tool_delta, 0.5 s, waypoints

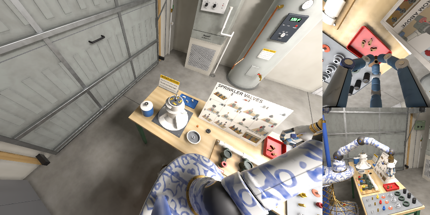R 726 624 198, -1 100 0, 34 1 94, 10, tips 0 -13 146, 11 6 147, -12 6 146. Base. Camera 1483, 0 82 57, 100 0 0

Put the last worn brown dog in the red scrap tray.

R447514564499499495490t500505498i494495497m505497497 B500500500
